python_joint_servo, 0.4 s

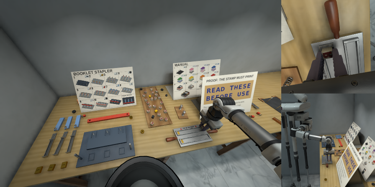R joints 97 95 -100 104 -87 79 82, 587 -357 840, 0 0 -100, -97 -25 0, 19. Torso joints 624. Base. Camera 252 7 1420, 72 6 -69, 8 -100 0
arm.servo_j([1.690, 1.660, -1.744, 1.811, -1.523, 1.383, 1.425])
arm.gripper.move(0.019)
torso.move(0.624)
base.move(0.000, 0.000, 0.000)

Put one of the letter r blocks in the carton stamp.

arm.servo_j([1.687, 1.657, -1.751, 1.807, -1.531, 1.380, 1.423])
arm.gripper.move(0.033)
